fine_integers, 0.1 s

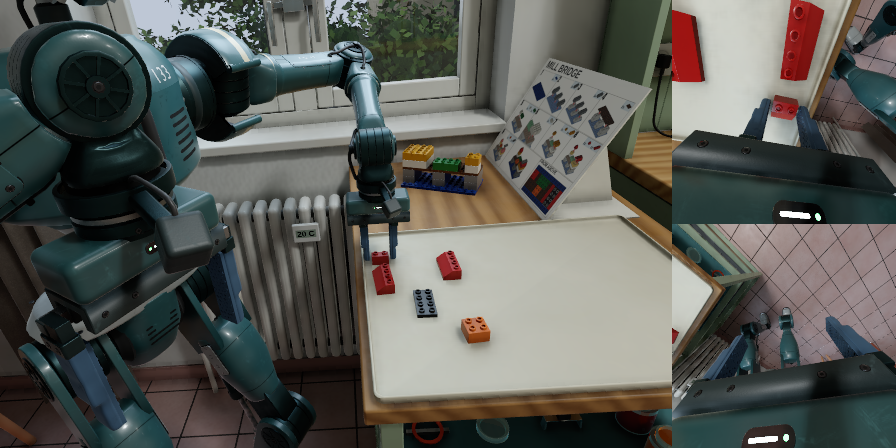R 376 -178 1075, 0 0 -100, 0 -100 0, 110. L 304 300 875, 0 0 -100, -86 -51 0, 38. Base. Camera 636 -314 1315, -50 73 -47, 84 53 -9
37638,-17829,107537,-31416,3,1,11000,30421,30036,87463,-27303,15515,16,3834,0,0,0

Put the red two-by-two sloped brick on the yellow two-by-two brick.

37638,-17828,107535,-31415,3,2,11000,30421,30028,87460,-27299,15511,9,210,-8,9,1
